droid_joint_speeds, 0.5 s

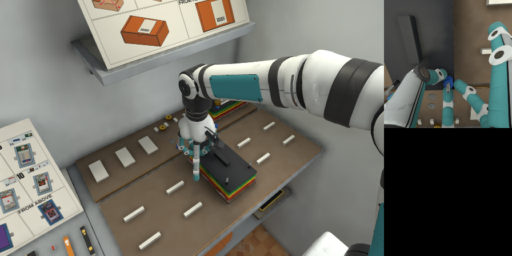R joints -3 11 105 0 64 -30, 546 26 95, 0 0 -100, 84 55 0, 20, tips 0 -16 147, 93 -30 144, 11 14 147, -11 15 146, -92 -30 144. Torso joints 534. Base. Camera 186 309 648, 57 -42 -70, -60 -80 -1

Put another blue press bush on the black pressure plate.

[0.00, -0.03, -0.04, 0.00, 0.06, 0.00, 0.84, 0.000, 0.000, 0.000, 0.026, -0.008, -0.019, -0.002, -0.001, 0.000, 0.001, -0.003, 0.000, -0.026, -0.010, -0.019, 0.000, 0.000, 0.000, 0.000]
